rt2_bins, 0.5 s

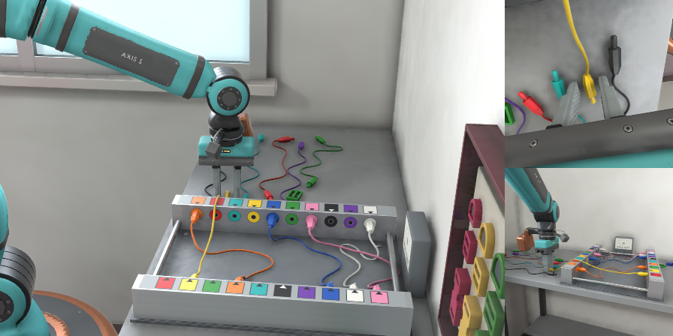R 524 138 16, 0 0 -100, -100 -7 0, 27. Camera 712 -1121 651, -10 91 -41, 99 11 0

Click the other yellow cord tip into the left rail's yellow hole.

0 128 128 128 128 128 130 254
